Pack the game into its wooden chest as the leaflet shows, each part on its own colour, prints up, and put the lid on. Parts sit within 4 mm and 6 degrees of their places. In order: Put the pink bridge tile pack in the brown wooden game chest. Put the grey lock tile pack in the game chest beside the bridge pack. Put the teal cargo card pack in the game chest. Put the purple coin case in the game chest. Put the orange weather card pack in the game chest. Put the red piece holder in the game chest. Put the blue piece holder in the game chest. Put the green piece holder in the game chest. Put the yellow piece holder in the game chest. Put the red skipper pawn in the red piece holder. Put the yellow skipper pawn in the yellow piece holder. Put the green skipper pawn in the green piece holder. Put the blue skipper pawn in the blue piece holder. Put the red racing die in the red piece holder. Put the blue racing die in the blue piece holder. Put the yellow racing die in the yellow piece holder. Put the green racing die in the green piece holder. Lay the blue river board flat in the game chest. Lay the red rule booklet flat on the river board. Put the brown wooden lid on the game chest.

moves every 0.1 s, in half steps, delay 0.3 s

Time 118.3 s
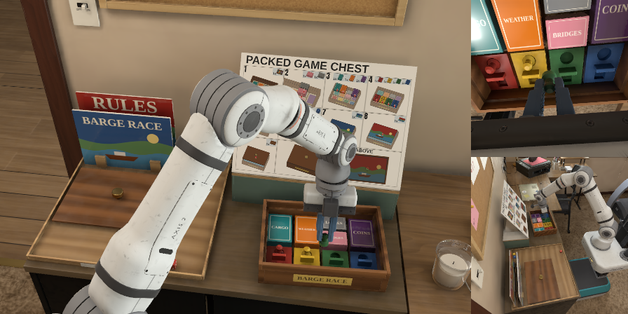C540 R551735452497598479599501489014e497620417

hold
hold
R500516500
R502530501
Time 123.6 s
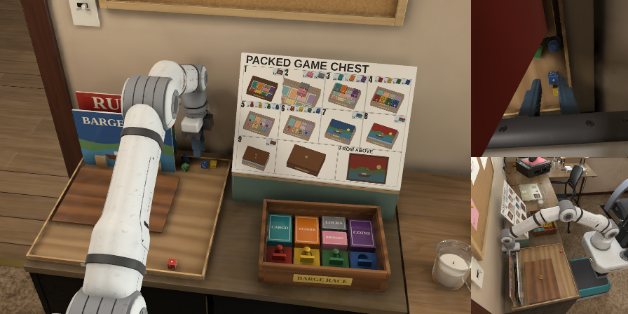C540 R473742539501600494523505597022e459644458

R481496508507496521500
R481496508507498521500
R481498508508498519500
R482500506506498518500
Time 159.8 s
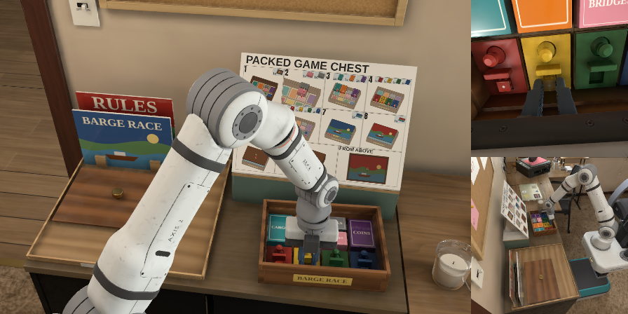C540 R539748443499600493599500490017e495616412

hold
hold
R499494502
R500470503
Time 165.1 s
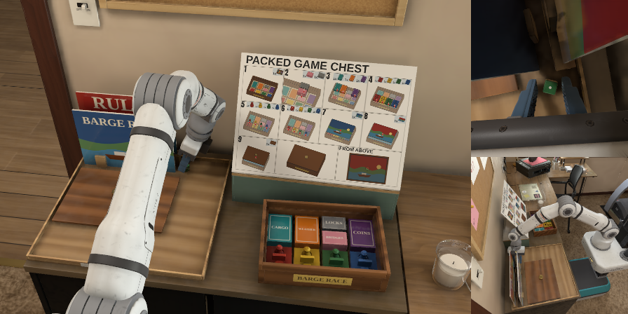C540 R462751536466594510528500596033e464642456

hold
R503492500498500499500
R506476502498500496500
R509472507495500491500
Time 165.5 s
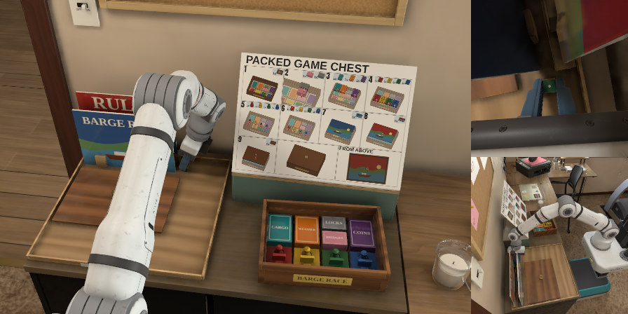C540 R462751536466594510528500596017e464642456

R515482510491502485500
R518496512490502484500
R520500511490504484500
R519500508491506483500
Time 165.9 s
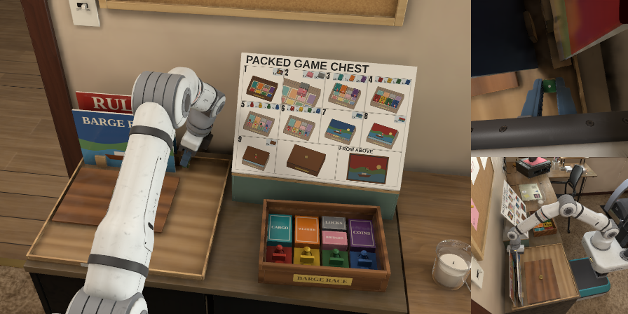C540 R463747537469595508528501596017e464641455

R518500507491506483500
R518500504489508481500
R518498499491514480500
R516496490493520479500
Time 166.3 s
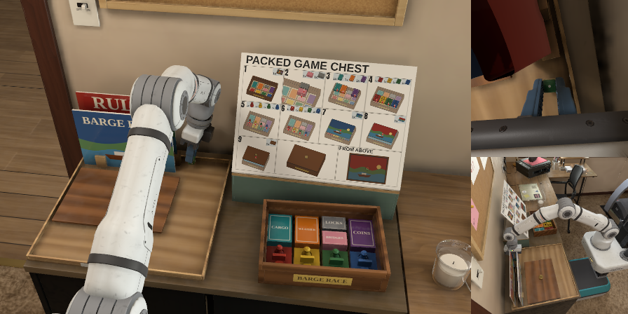C540 R467747539481598502531504595017e462644457

R513492480495528481500
R509488469498532483500
R507484459500536487500
R507476447502536494500
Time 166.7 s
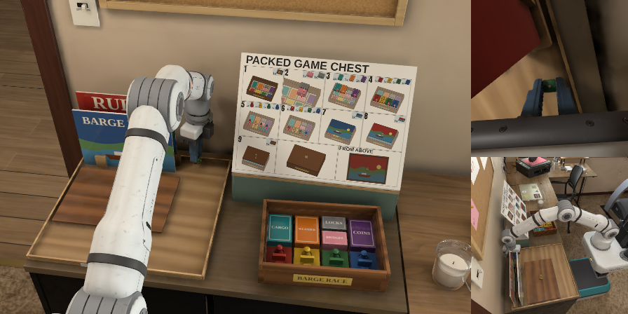C540 R471746538494600496541506591017e460645459

R510466433503536500500
R515460420506536505500
R521460409508532506500
R530466401508528506500
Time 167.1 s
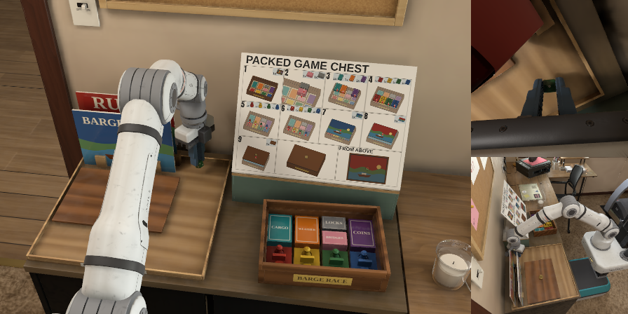C540 R473743530502600496563501578017e458637453

R536472401509526505500
R548476405510526503500
R561480411509526502500
R572486419508524503500
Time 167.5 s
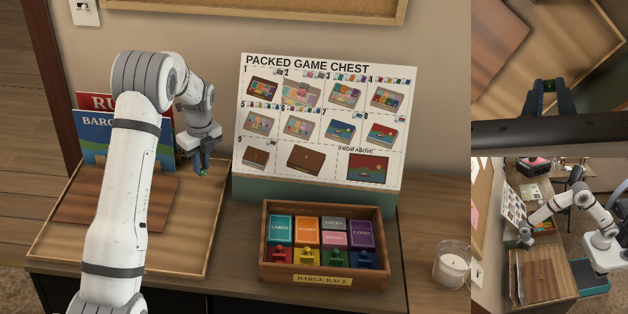C540 R477735512499600502579500561017e461620439

R580492428509522505500
R586494433509520505500
R591498437506520505500
R593502441506520505500
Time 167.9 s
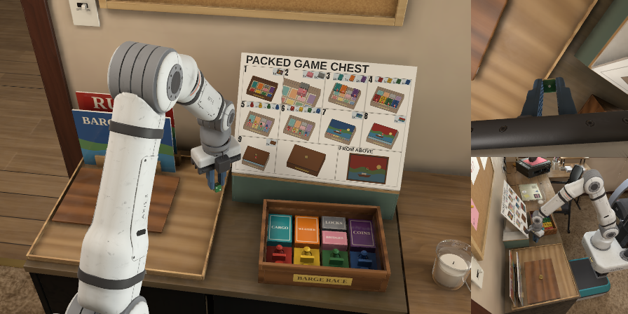C540 R488731493497599510589498545017e465610423

R595504442509520505500
R593504441510520503500
R593506441509520502500
R591510440509522502500
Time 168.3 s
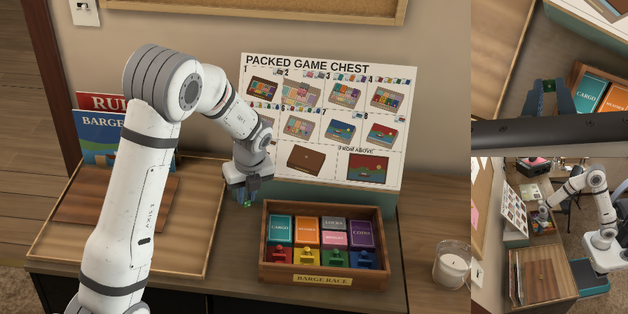C540 R507731479495599517595499531017e473607414

R591514437509522502500
R591514434509522502500
R589516433507522501500
R585518435508522499500
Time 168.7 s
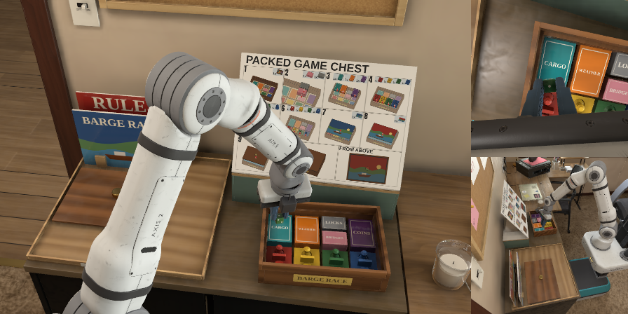C540 R526732466496597524599500516017e483607408

R579520435508520499500
R568522444507518498500
R550520460504514498500
R529514477503508500500
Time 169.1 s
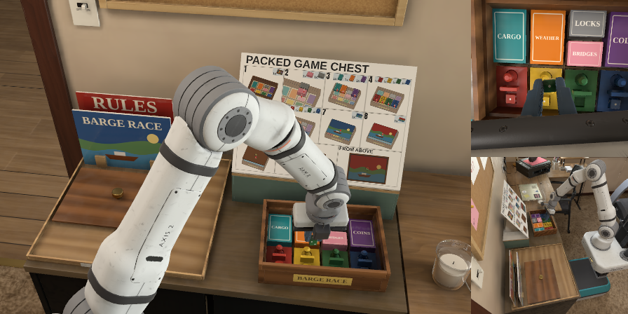C540 R545736452499595531600501501017e493610401

R510506490
hold
hold
hold
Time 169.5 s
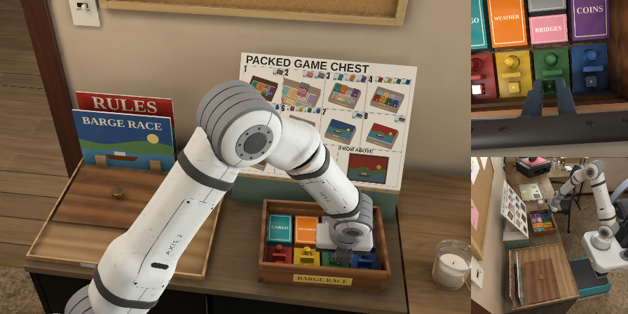C540 R555740443503594535600500491017e500613397

R501520498500502500500
R502540497
R501542498500502500500
R501528498
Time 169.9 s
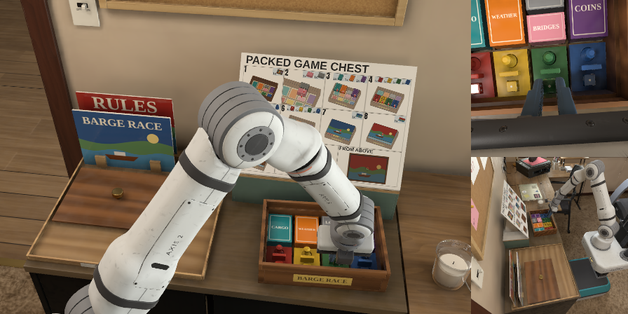C540 R556740442503594535600500490017e500613397

R498514499
hold
hold
hold
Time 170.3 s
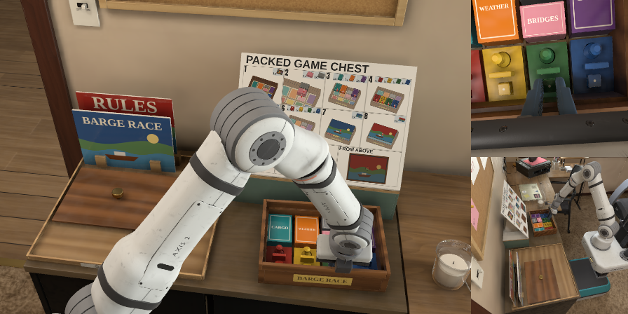C540 R556747442504594535599500489017e504616399

R500502500
R500506500500500500510
R500506500500500500508
hold
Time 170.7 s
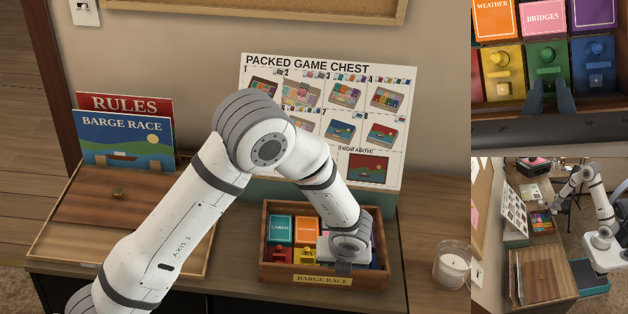C540 R556748442504594535599500489017e504617399

hold
hold
hold
R500496500
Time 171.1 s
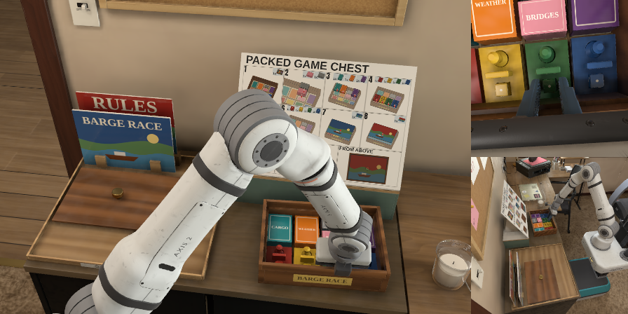C540 R556749442504594535599500489025e505617399

R500488500e500488500
R500476500e500476500
R500464500e500464500
R500452500e496456499
R500448500e494452498
R500454500e498456499
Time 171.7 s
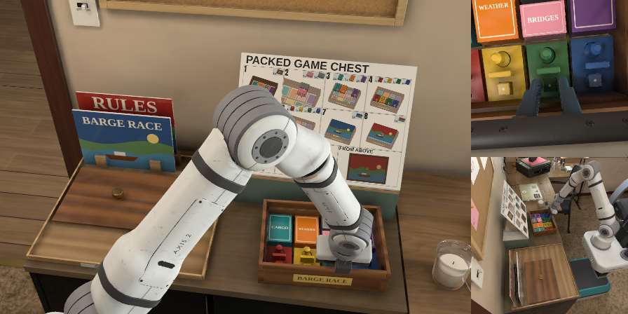C540 R556746442504594535599500489025e505615399

R500458500e500458500
R500458500e500458500
R500456500e500458500
R500456500e500458500
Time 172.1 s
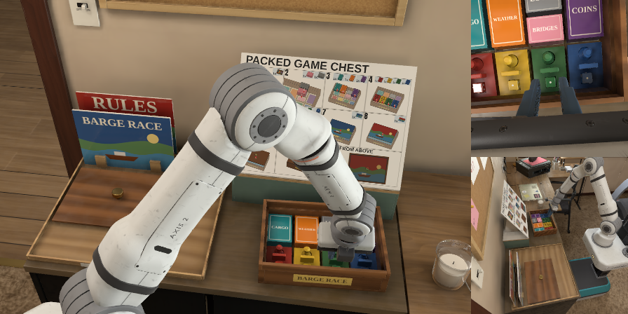C540 R556736442504594535599500489025e504606399

R500458500e500458500
R500458500e500458500
R500458500e500458500
R500460500e502460501
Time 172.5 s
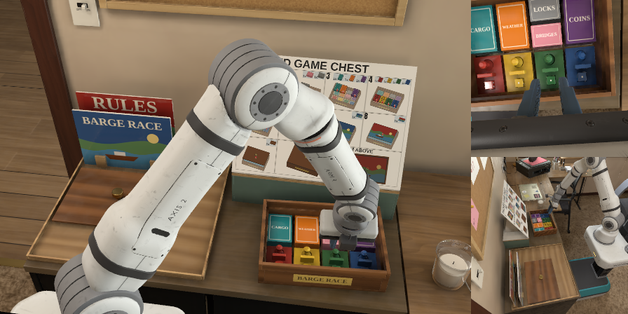C540 R556727442504594535599500489025e504597399

R500460500e502458501
R500458500e502458501
R500458500e502458501
R500466500e506462502
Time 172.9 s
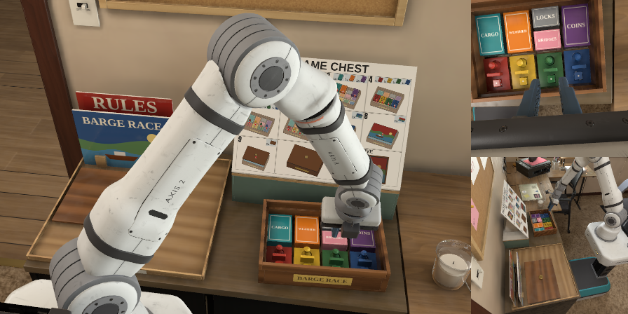C540 R556718442504594535599500489025e504588399

R500480500e508474503
hold
hold
hold
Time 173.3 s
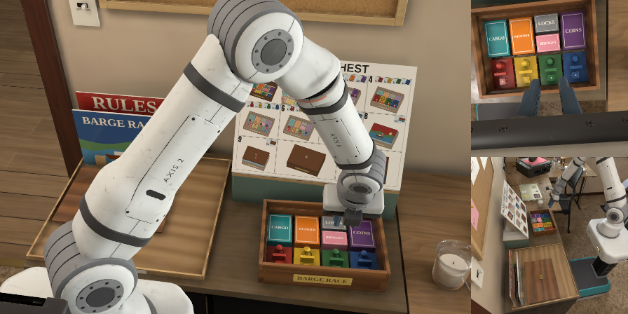C540 R556710442504594535599500489025e504579399

hold
hold
R475496516497492500500
R447494534496484499500
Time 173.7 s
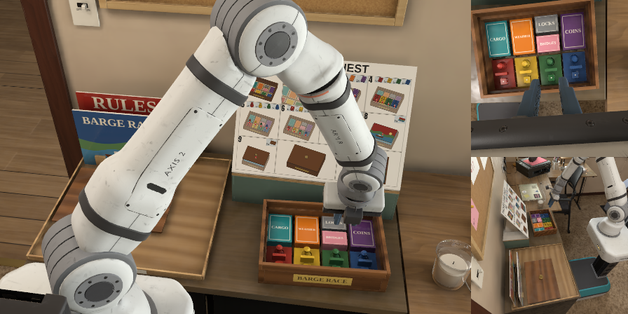C540 R556710442504594535599500489025e505578400

R425492553494478501500
R414492560494474501500
R410490561493470499500
R407490562493470499500
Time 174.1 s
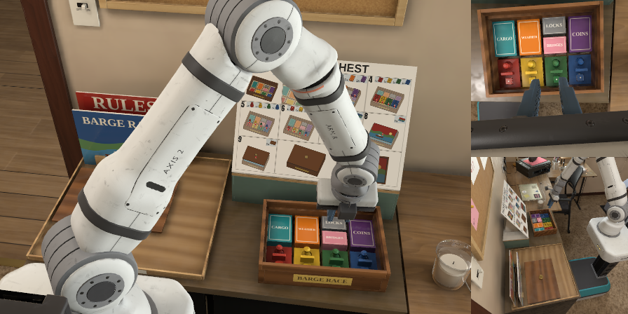C540 R551709446502594534600500495025e502577402

R406490563493470499500
R407492562493470499500
R407492562493472499500
R409490563496472499500
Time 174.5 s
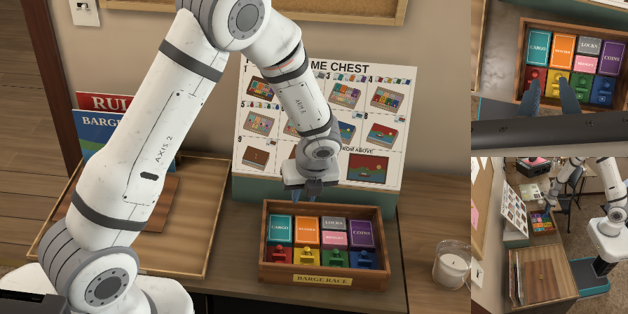C540 R532707459496596528599500515025e493574410

R409490563496470499500
R410490561494470498500
R409490563494470498500
R409490563494470498500
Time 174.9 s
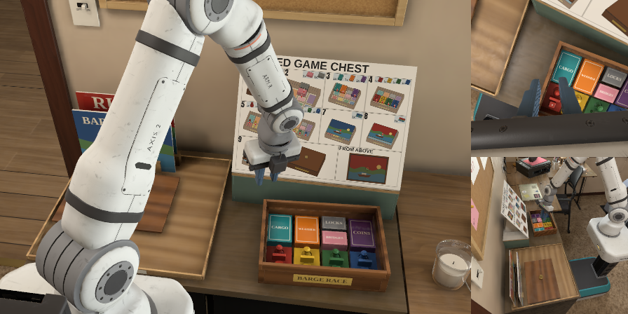C540 R513706472492597522594500535025e483573417

R410492561495472496500
R410492561495472496500
R409490563495472496500
R409490563495470496500
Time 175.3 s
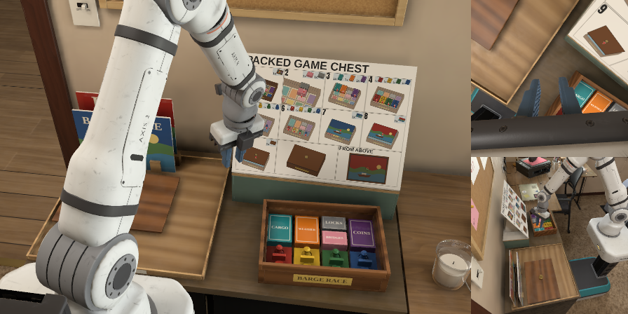C540 R494704486489598515583500555025e473573425

R409490563495470496500
R412492563495470496500
R412490563497472495500
R412490563497472495500
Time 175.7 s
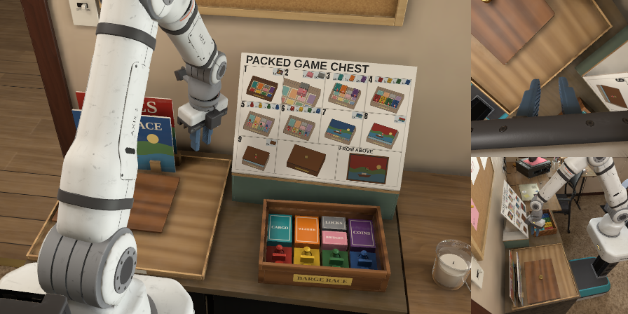C540 R475702499490599509570500571025e463576433

R409490563497470495500
R411492564498470496500
R412492563499472494500
R412492563498472493500
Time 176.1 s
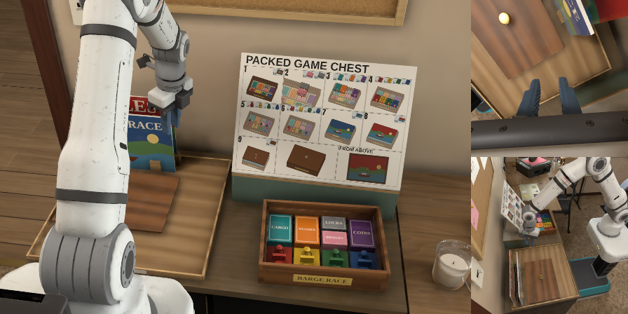C540 R457700513493600504554501584025e453581440

R412492563498472493500
R416498561499472494500
R433508549500476497500
R451518535500482497500
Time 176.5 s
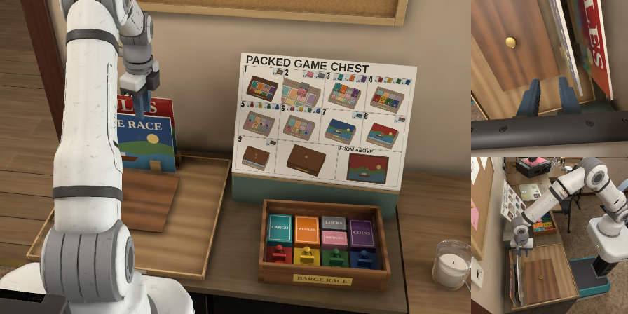C540 R438698527497600500534501594025e443589448

R475514518500490497500
R491506505
hold
hold
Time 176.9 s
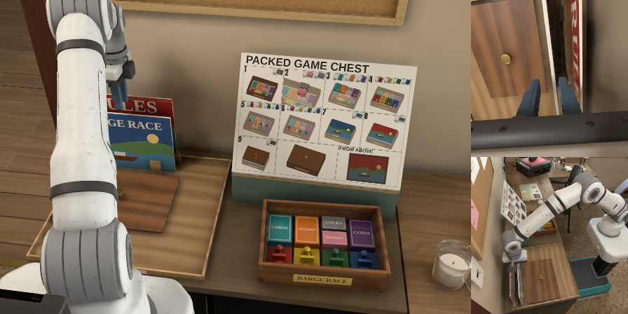C540 R424700538500600499518501598025e434599455

hold
hold
R503522500502500501500
R503548500503498502500
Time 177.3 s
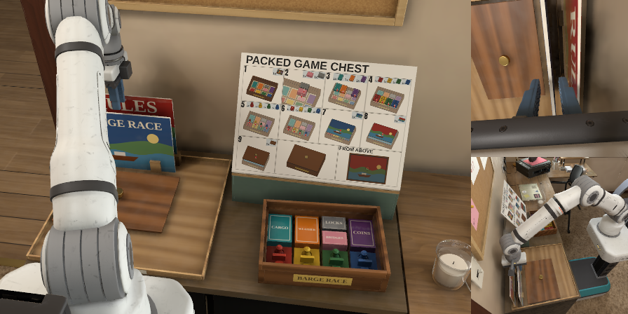C540 R423700538501600499516501599025e433601456

R502562501
R500556500502500501500
R498534499
hold
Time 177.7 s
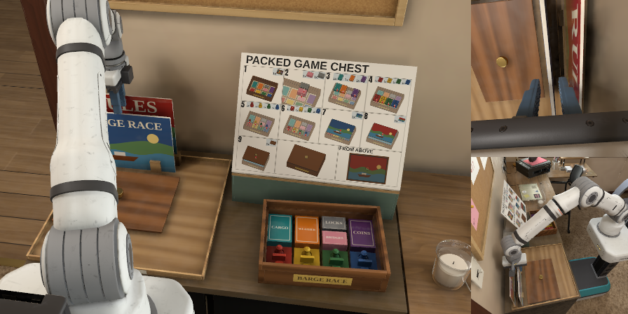C540 R423705538500600500516500599025e434602457

R500498500
R501498498500500500475
R500500500
R500500500
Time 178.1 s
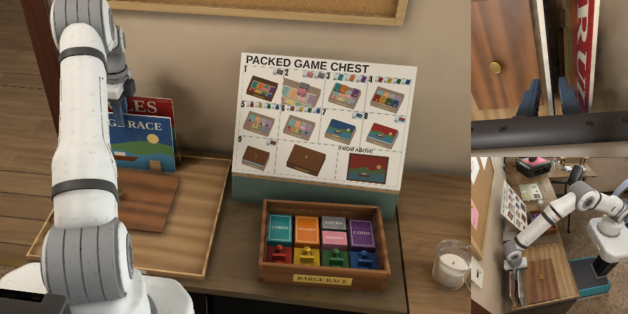C540 R423713538500600500516500599025e433606459

hold
hold
hold
R500494500
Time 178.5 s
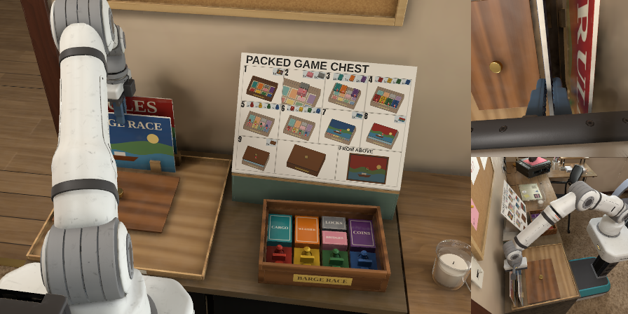C540 R423713538500600500516500599006e433606459

R500472500
R500444500
R502416494499500502500
R507404482
R521412455496500502500
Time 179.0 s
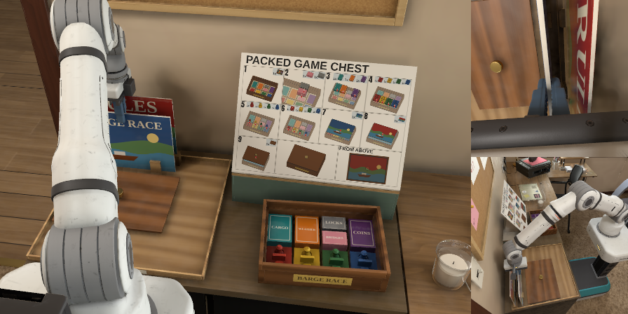C540 R423711539500600500516500599006e434605459

R536436429494498501500
R551466413493498502500
R561488411493500502500
R573500415492500501500
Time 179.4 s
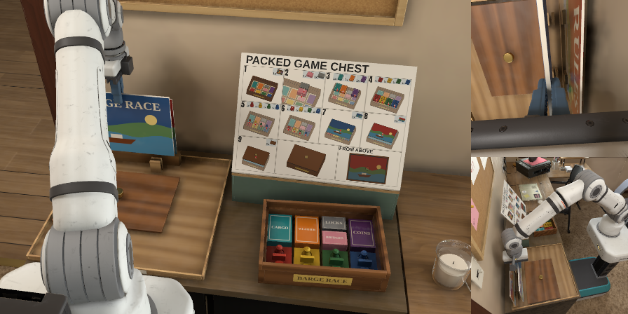C540 R425694534499600499516501599006e435594452

R582502422492498501500
R589502433493498502500
R596500441493500502500
R599500446494500501500
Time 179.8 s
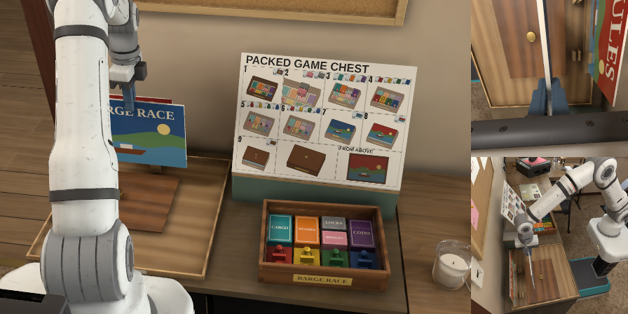C540 R437690516498600495515506599006e442581441

R601502447494498501500
R601502447494498501500
R600500449493500502500
R600500449493500502500
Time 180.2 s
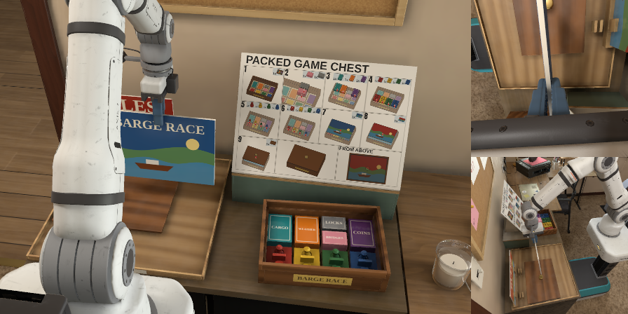C540 R456690503496599490514510598006e451576434

R600500449493500499500
R599502446493498499500
R600502449494498501500
R600502449493500502500
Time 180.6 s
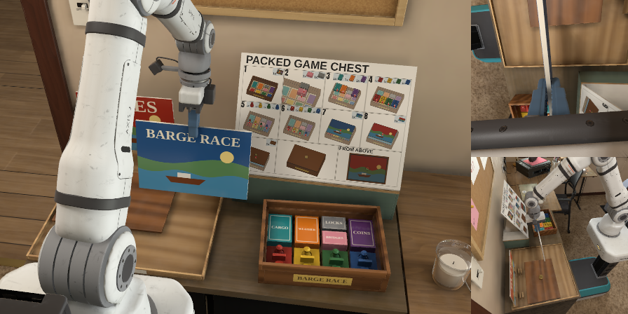C540 R477691492494599486513515598006e461574430

R600500449493500502500
R600500449494498501500
R600500449494498501500
R601500447493500499500
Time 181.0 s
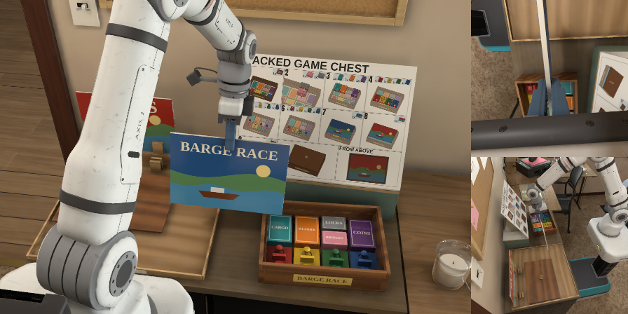C540 R498691480493598481512519597006e471574427

R600502449492500501500
R600502449493498502500
R600502449494498501500
R597504449494500501500
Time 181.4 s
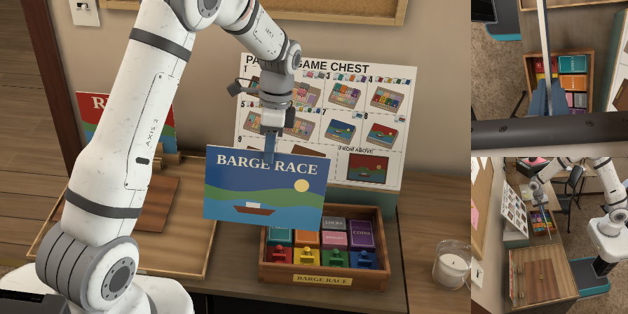C540 R519692469492597477511524597006e482575423

R587508455494500501500
R566516468
R541520481497498500500
R517514491
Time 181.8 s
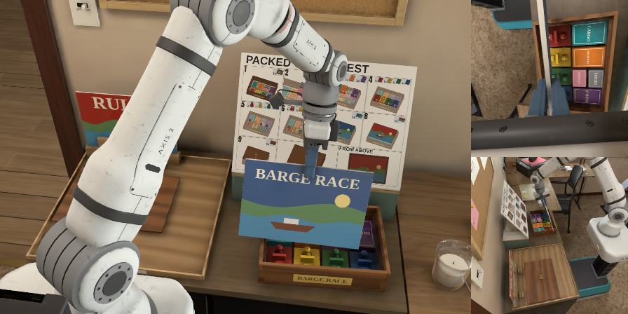C540 R539692457491596473510528595006e493580420

R505504497498500499500
hold
hold
R498508499
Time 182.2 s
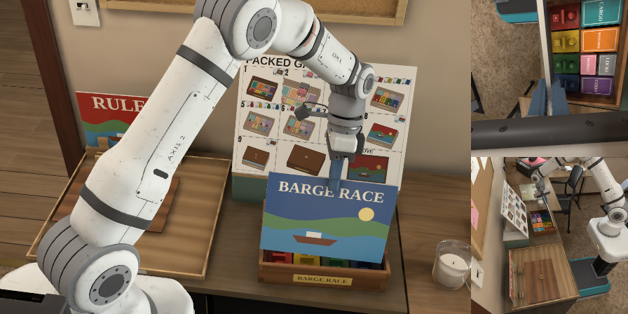C540 R549696452490595471509530595006e499584420

R500518497
R499522494498500499500
R502520494
R508512496
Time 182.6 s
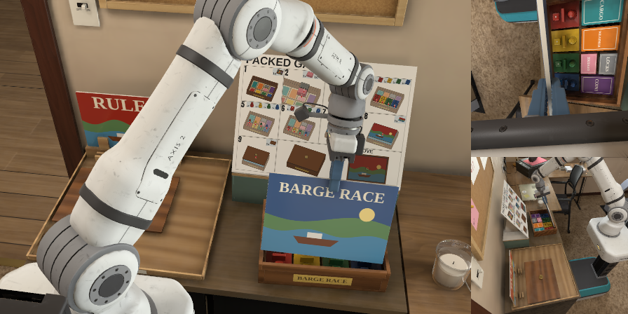C540 R549697452491595471510530595006e499584420

R515504497
R508504496500500497500
R495508496499498494500
R488512496499496492500
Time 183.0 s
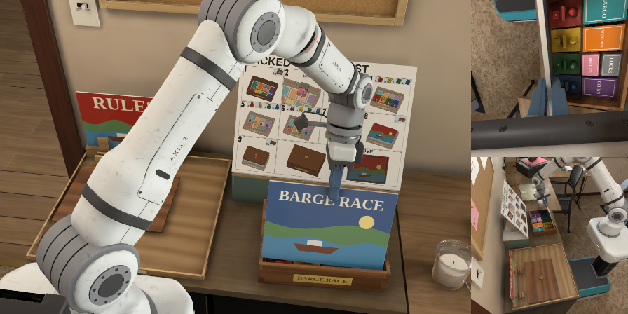C540 R550701451491595470510531595006e501586421

R488514493499498492500
R491512493499498494500
R492508491500500497514
R495508493500500500500
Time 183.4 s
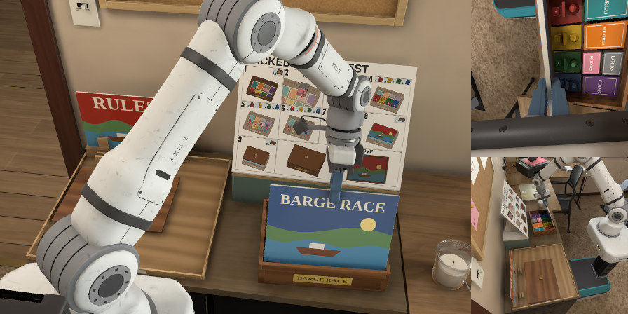C540 R550703451495595470510531595006e500586421

hold
hold
hold
hold
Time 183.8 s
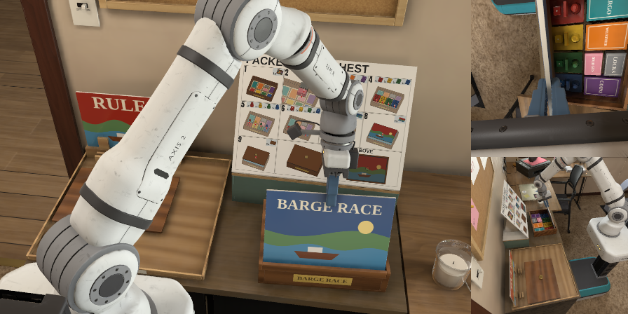C540 R548704449497595470510530595006e499585421

R500500503500500500513
R502504517503500500500
R504512531503500500517
R503520541506500499500
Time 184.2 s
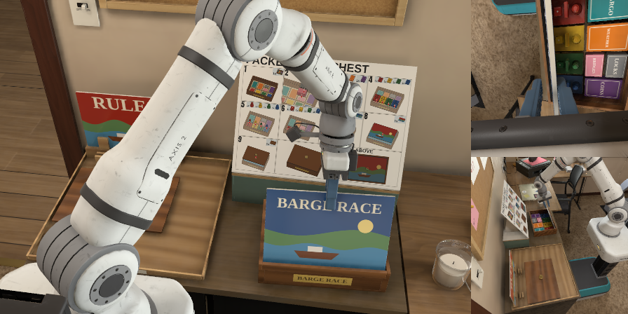C540 R548705449497595470510530595020e499585421

R504526544506500499517
R503530541506500499500
R503536538506500499517
R503542535506500499500
